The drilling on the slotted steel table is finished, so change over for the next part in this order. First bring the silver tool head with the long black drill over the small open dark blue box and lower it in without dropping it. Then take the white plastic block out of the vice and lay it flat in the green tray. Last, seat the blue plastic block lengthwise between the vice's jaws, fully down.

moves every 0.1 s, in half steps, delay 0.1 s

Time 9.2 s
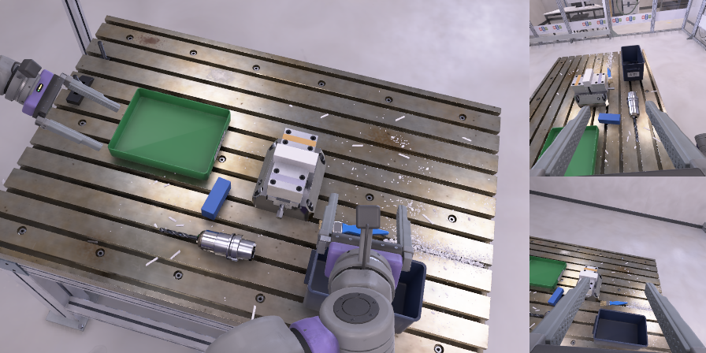C560 R541657329523552582597492478080e432633235 L434706393585550481477502403080e368650304

hold
R500494500 L500494500
R501480502e500482500 L501478502e501478502
R501462502e499462503 L501460502e501456504
R501450504e498452504 L501448504e502442503
R501450504500500500500e498454504 L502450506500500500500e501442504
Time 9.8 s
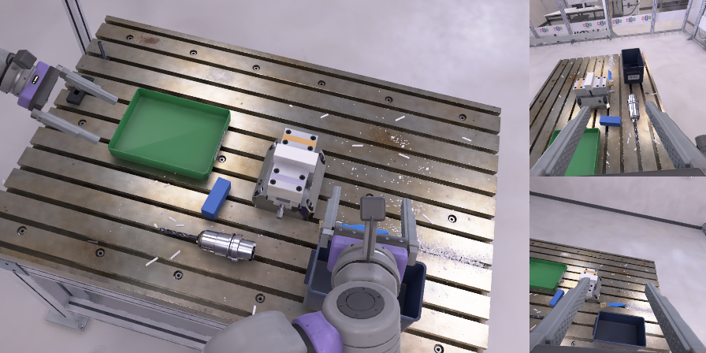C560 R541647330523552582597492478080e432626236 L434696394585550481477502403080e368642305

R500452500502500499500e496454505 L499452503e501442504
R499458498e496456505 L500458500e502442506
R500466500e496458505 L500468500e503442508
R500480500498500501500e494460506 L501482497e502444511
R499498498 L498500494
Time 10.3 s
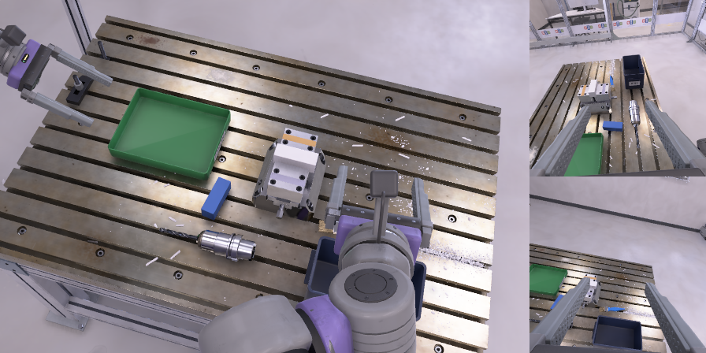C560 R541638330523551583597492478080e431614237 L434687394585549482477503403080e369626307

hold
hold
R498490489500500500500
L500494500
R502506513497498499500
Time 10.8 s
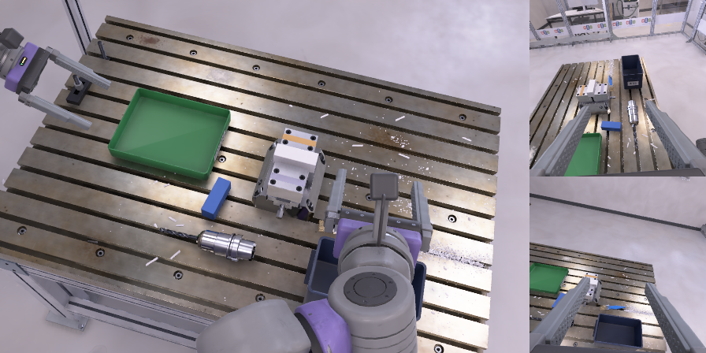C560 R540639329523552582597492478080e431614237 L434688393585550481477502403080e368625307

R495526525492492498500
R485548532487484499500
R476568540480476499500
R471582550476470497500
R468590557472468494500
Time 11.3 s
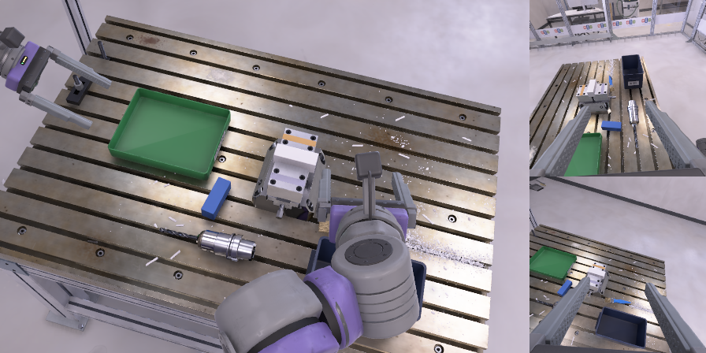C560 R535656340508565575599487500080e439613239 L434688393585550481477502403080e368625307

R466592554472468494500
R464592548472470494500
R461592543472470494500
R460592541473470492500
R460594541473470492500
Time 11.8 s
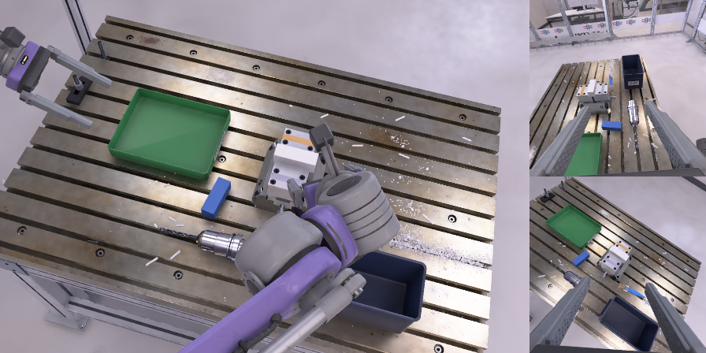C560 R526680352495581558594485529080e452613248 L434688393585550481477502403080e368625307

R458594538472470490500
R457592533473470489500
R456592531475472488500
R455592530474472486500
R454592525473472484500
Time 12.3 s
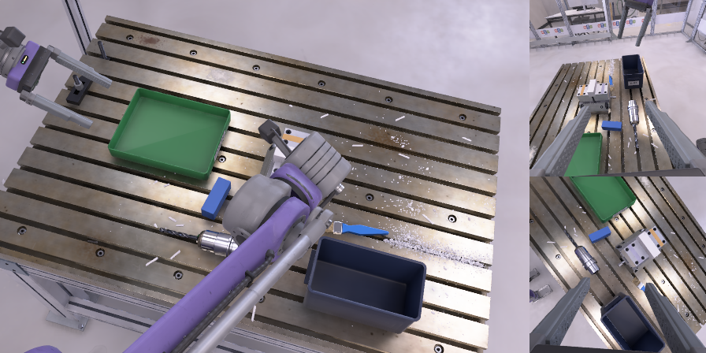C560 R512709362493595531579486560080e461616261 L434688393585550481477502403080e369625307

R453592524473472484497
R452592522473472482500
R454592521475472481500
R452590518475472481500
R451590516476474478500
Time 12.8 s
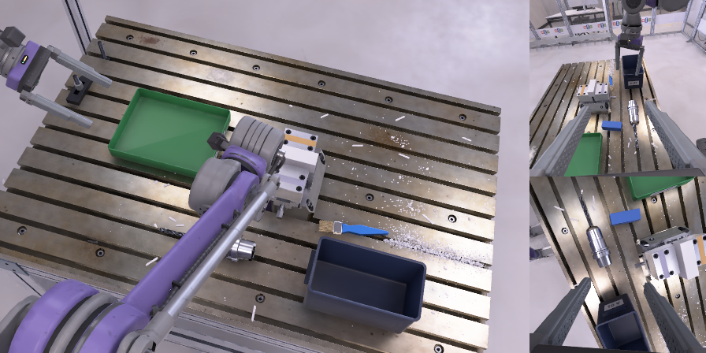C560 R501732368504600508560491580077e463624279 L434688393585550481477502403080e369625307

R448588513477474477500
R449588510478474474500
R449588507480474473500
R450588504481476474497
R454588499482478473500
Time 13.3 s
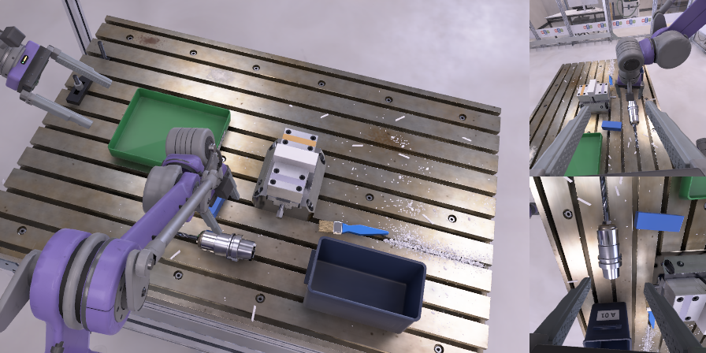C560 R485760370531595491534498594076e457637298 L434688393585550481477502403080e369625307

R462584494486482476500
R478570493492488484500
R493552493494494492500
R499528496
R499508498
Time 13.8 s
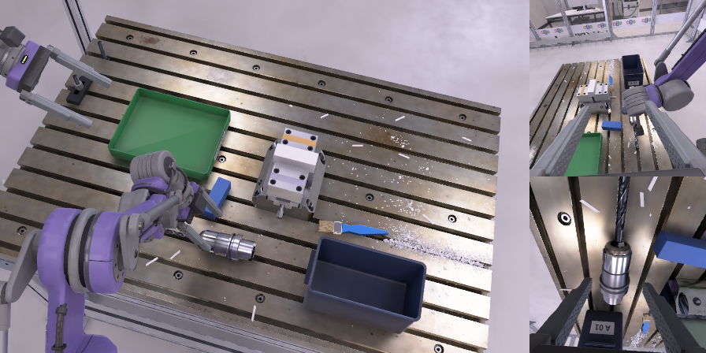C560 R481774369542590488527500596074e452649309 L434688393585550481477502403080e369625307

hold
hold
R509518496
R519538492500500500497
R525546491
R525546491
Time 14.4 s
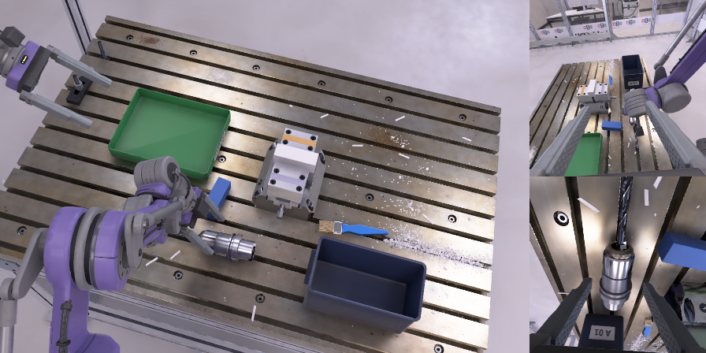C560 R484779367542590488527500596072e454653311 L434688393585550481477502403080e369625307

R523544492
R519538492
R511522495
hold
R500500500
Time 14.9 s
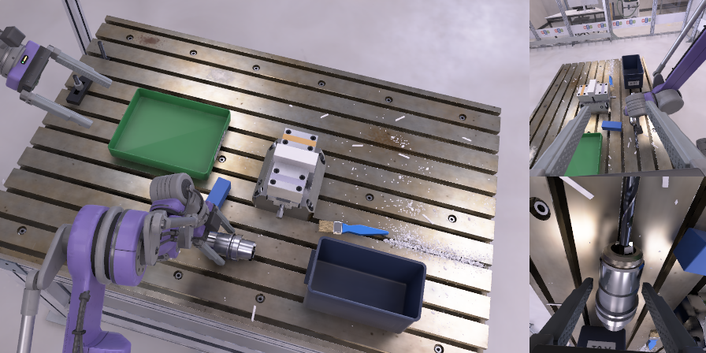C560 R489789365542590488527500596071e456659314 L434688393585550481477502403080e369625307

R500500500500502500460
R500500500500502500460
R500500500500500500460
R500500500500500500460
R500500500500500500460
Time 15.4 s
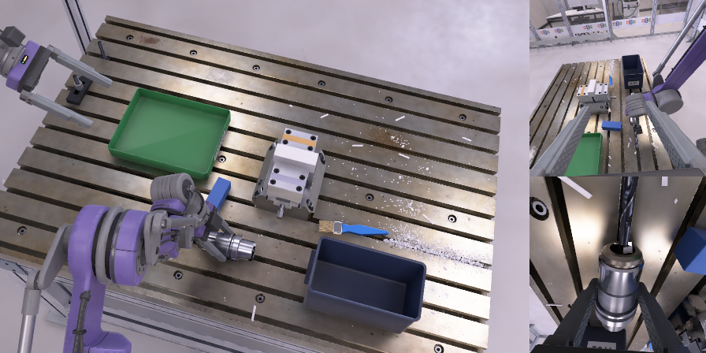C560 R489789365542590488527500596052e456659314 L434688393585550481477502403080e369625307

R500500500500500500490
R500496500500500500490
R500482500500500500490
R500460500
R499438498
R496418498
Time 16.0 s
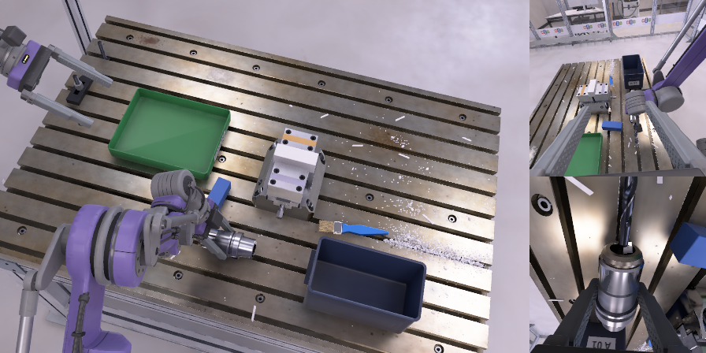C560 R489780366541590488527500596052e456654311 L434688393585550481477502403080e369625307

R496420498
R497434499
R499460498
hold
hold
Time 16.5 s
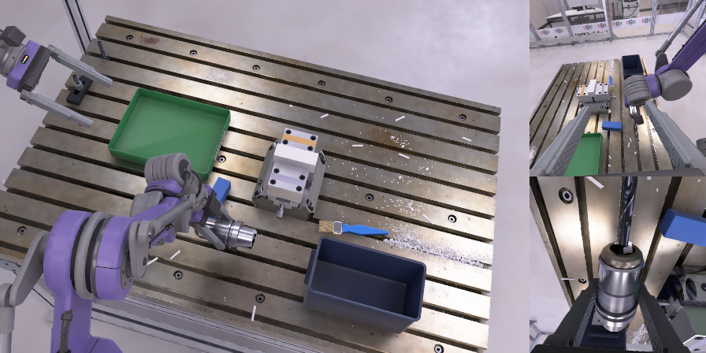C560 R489770365542590488527500596052e455645305 L434688393585550481477502403080e368625307

hold
R509468496500500500500
R521442491499502503500
R531422485501502504500
R541412482501504504500
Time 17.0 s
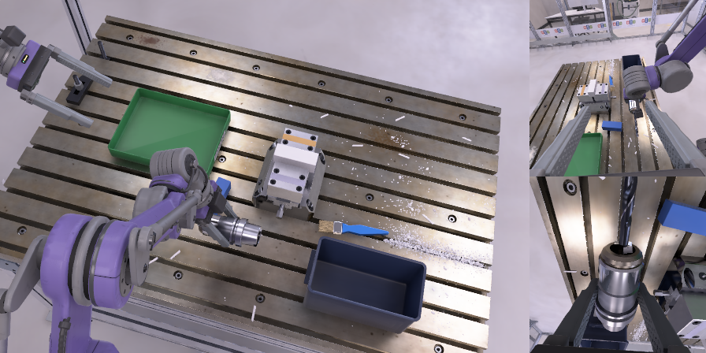C560 R493760364539591488528501596052e457638299 L434688393585550481477502403080e368625307

R553412479501506509500
R564424474501506512500
R577444468501508516500
R586464467502510518500
R591480466503512519500
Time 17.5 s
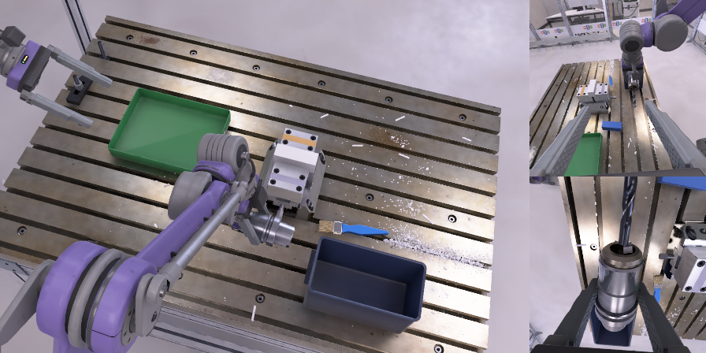C560 R512744357525596487535504594052e465630287 L434688393585549481477502403080e368625307

R589488465503512522500
R589490465503512522500
R591492466504510521500
R591492466504510521500
R591490466504510521500
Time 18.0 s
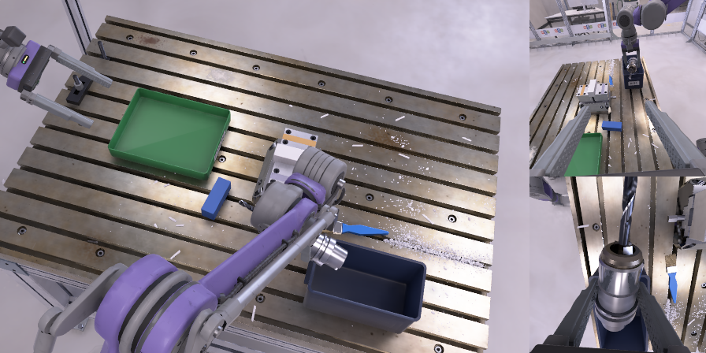C560 R538744347501599490543509590052e481634284 L434688393585550481477502403080e368625307

R591490466504510521500
R591490466504510521500
R591492466506510520500
R586492467505508518500
R569494474504506514500
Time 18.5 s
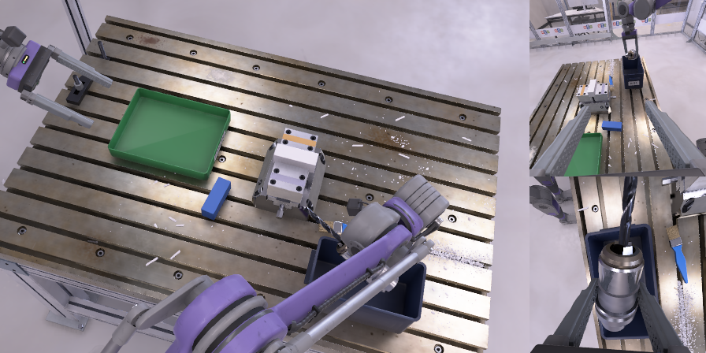C560 R563745338480598495549514586052e499646283 L434688393585550481477502403080e368625307

R548494482503504508500
R525492491
hold
R497488499500500500500
hold
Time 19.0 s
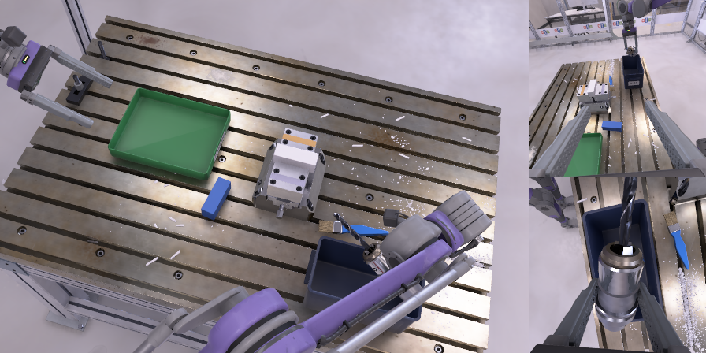C560 R570745336476597497550515586052e504651282 L434688393585550481477502403080e369625307

R499494498
R501514497
R501536497
R503550498
R503556498
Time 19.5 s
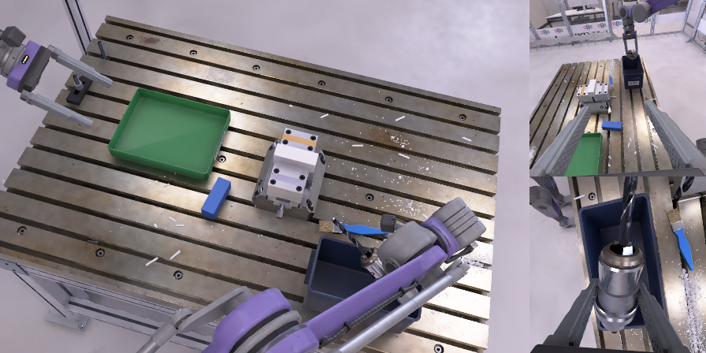C560 R570754335476597497550515586052e506655283 L434688393585550481477502403080e368625307

R504558495500502500500
R503556493
R503554493
R502550496498500497500
R502534499496502493500
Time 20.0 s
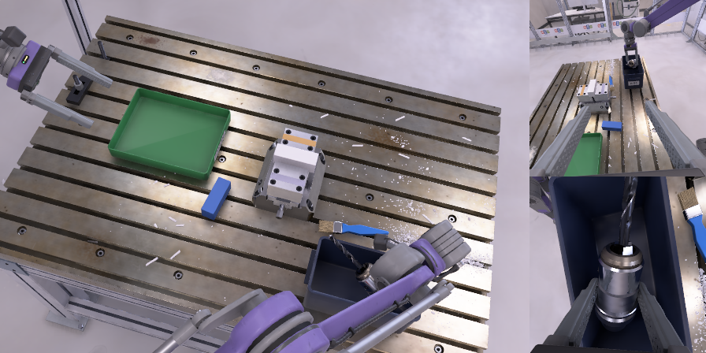C560 R571773334477597497551515585052e511665286 L434688393585550481477502403080e368625307

R500518500494504492500
R500508500492504491500
R501508502492502491500
R501506502493502490500
R502506499493502490500
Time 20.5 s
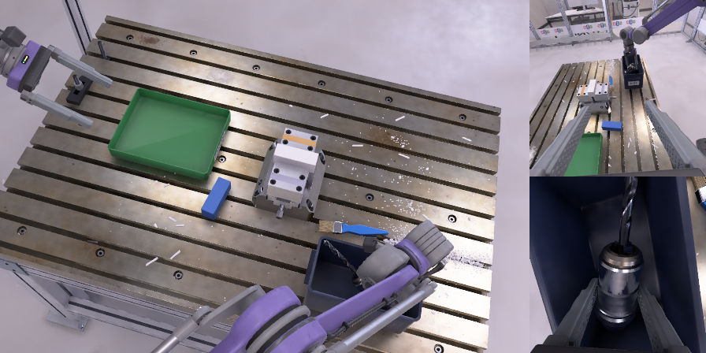C560 R572780334486599490555516582052e510668288 L434688393585550481477502403080e369625307

R500506500493502490500
R500506500493502490500
R501506502492502491500
R500512500493502493510
R499506498497502495500
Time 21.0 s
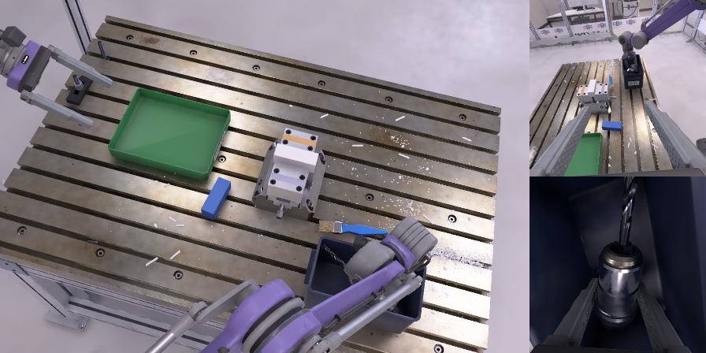C560 R572785334493599484557517580052e509670291 L434688393585550481477502403080e369625307

hold
hold
hold
R501502502
hold
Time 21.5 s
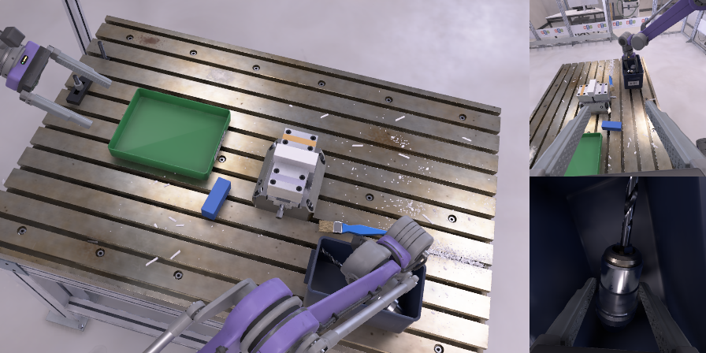C560 R572784334494599484558516580062e508670291 L434688393585550481477502403080e368625307

hold
hold
R501472504 L523512509503496498500
R504442509 L545526518507492493497
R504416509 L569536524511488488500
R502400506 L584542529514482486494
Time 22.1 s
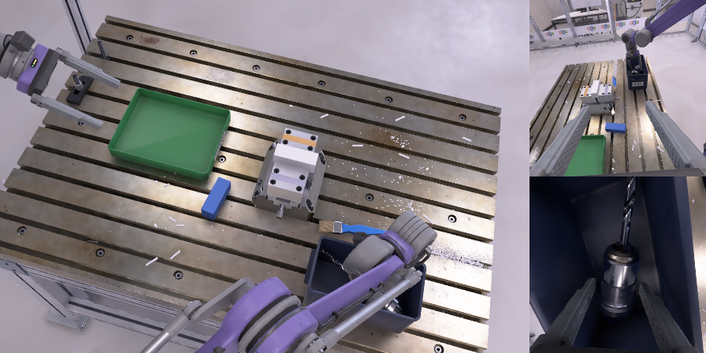C560 R572775335494599484558516580062e506663290 L441692395587547487481507402077e371627309

R499392503 L593540527516480485500
R498396504500496500500 L594538526517478482497
R491420516501478502500 L595536524514474481500
R484448530504458502497 L595534521514472481497
R479474538504446502500 L593530518511470481500
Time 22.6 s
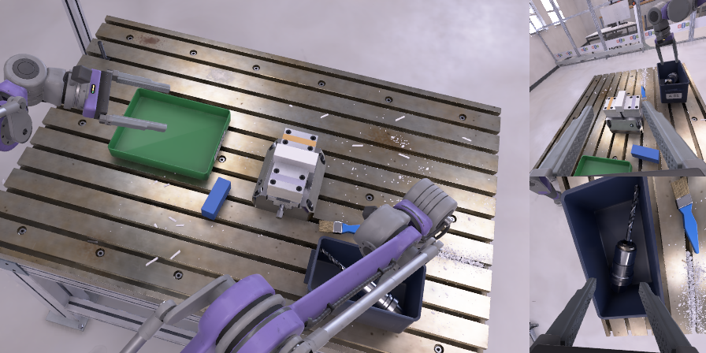C560 R571750338495599484548516586062e500651287 L466703402594532511504521402068e380632314

R479492540505442504500 L588526514508470480496
R477500542503442505500 L580524509507470481500
R476500540503442505500 L571524506504468481496
R474498541503442505500 L563526501501466483500
R474498541503442505500 L557528499499468484500
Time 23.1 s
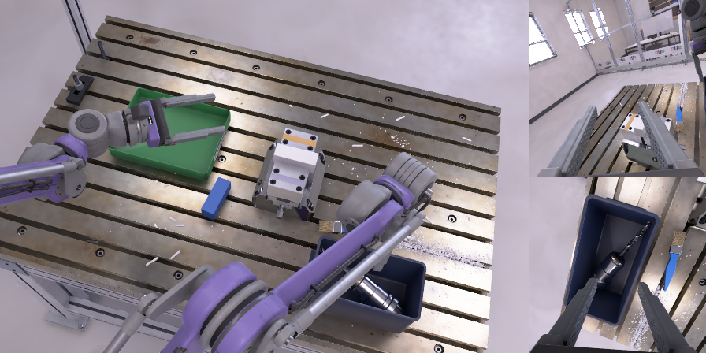C560 R564748350500599487489513599059e496650291 L490711405590512542539523411060e394640316

R474500541502442506500 L545526496498472487500
R477500542500442507500 L534526497496476491494
R477498542499442506500 L533532492493474490500
R476498540501442504497 L534542487491470489496
R476498540499442506500 L533552481487468492500
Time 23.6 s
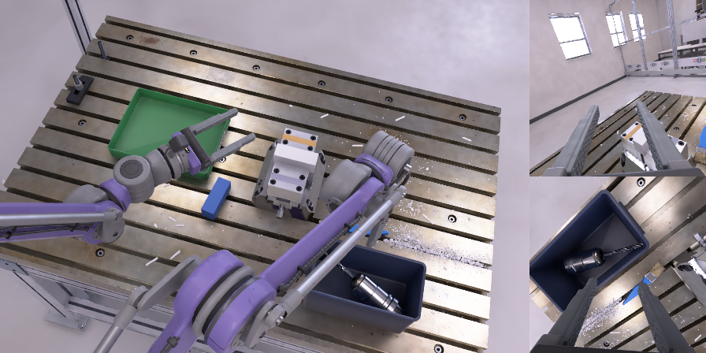C560 R557747362502599487437511577059e493653295 L501720403577505564563513424050e407648315

R476498540499442506500 L529558478487468494496
R474500541499442506500 L526566473483468497500
R476500540497442507500 L526576466482468498492
R476498540496442505500 L526600452476464504500
R476498540495442503500 L527620439471460507494
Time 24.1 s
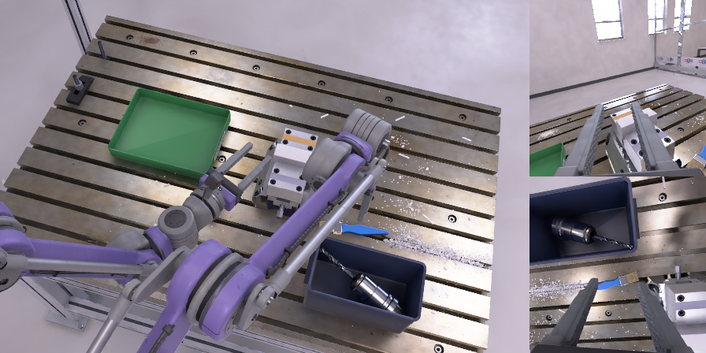C560 R551747372503599486407508537056e490658301 L508738396557514581582501443038e423659308

R476498540495442503500 L525614436472464509500
R476500540495442503497 L522600442477472508500
R476500540497440502500 L524592453479478512500
R477500542497442502500 L525588462481480510500
R475500543494442502500 L527570482487486509500
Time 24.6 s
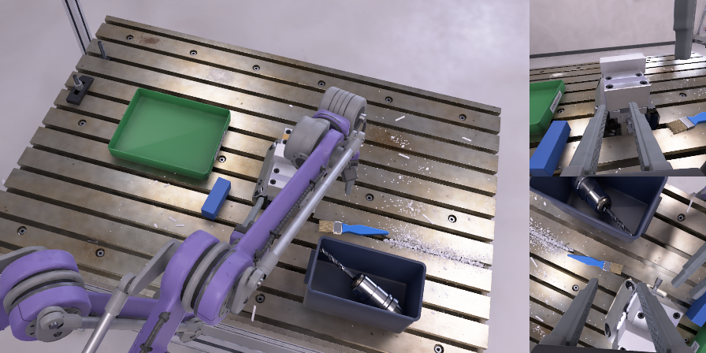C560 R544747384509598485403505476056e486663306 L515769379528538588595499470032e436677299

R475500545493442500500 L524550503492492506500
R472500548494442499500 L516534521
R473502549496442501500 L512526528
R473502549494442499500 L508518526
R473504549496442498500 L505512518
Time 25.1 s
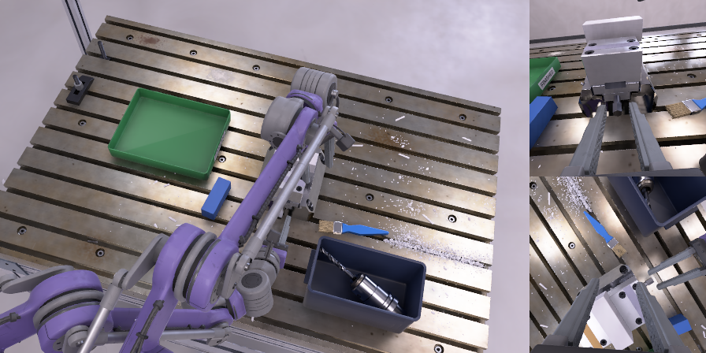C560 R537747396516598486427502431053e482673313 L520779383524542588596500474032e438688300

R473502549496442498500
R473502549495444496500
R479502540498456497500 L500500500
R485502529499468498500
R492502517499482498500
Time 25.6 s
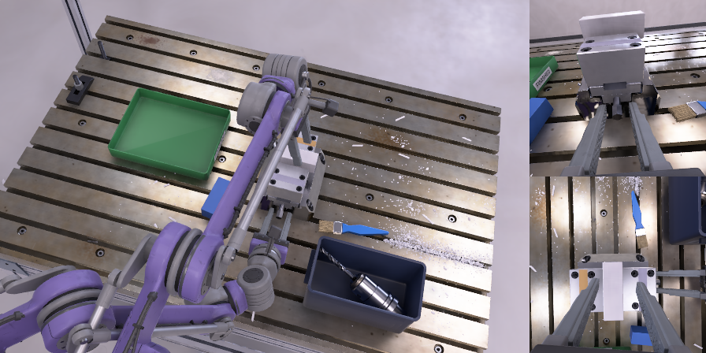C560 R530747409524597493471500404053e477681317 L520780385524542587596500473032e438689301

R496500505
hold
hold
R500514500 L501506509
R500528500 L503510515
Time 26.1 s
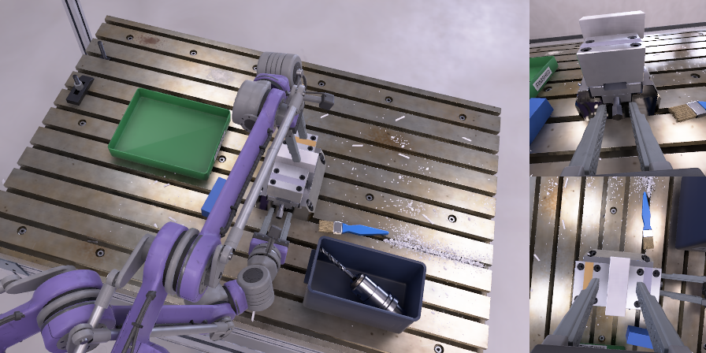C560 R530748410525597493473500404053e477681317 L520780385524542587596500473032e438690301

R500534500 L502508511
R501534497
R501532497
R499528498500500500460 L500500500500500500468
R499516498500500500460
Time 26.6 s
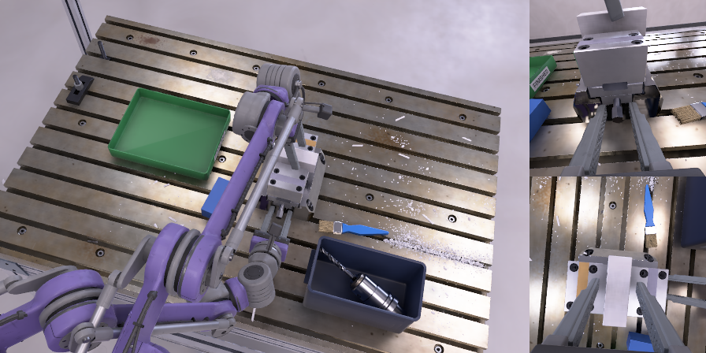C560 R530757409525597493473500404053e477683317 L520781387524542587596500473032e438691301

R500506500500500500460
R500500500
R500500500500500500460
hold
L500500500499500498500
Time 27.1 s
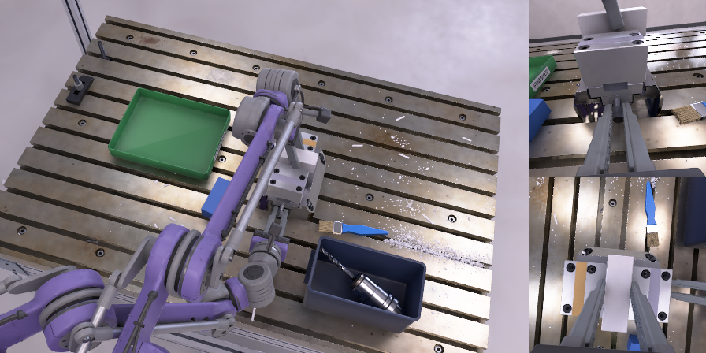C560 R530758409525597493473500404033e477683317 L520781387524542587596500473014e438691302

L500500500496500491500
L502500499494500480500
L502500499491500468500
L502500499488500457500
L502500499486500454500
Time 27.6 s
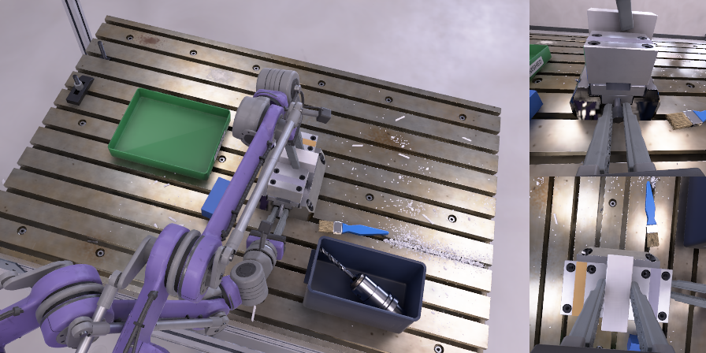C560 R530758409525597493473500404033e477683317 L521781387534541585594476474014e436689304

L503500498486500454500
L503500498486500454500
R500498500 L503500498488500453500
R500494500 L503498498488500453500
R500492500 L503498498488502457500
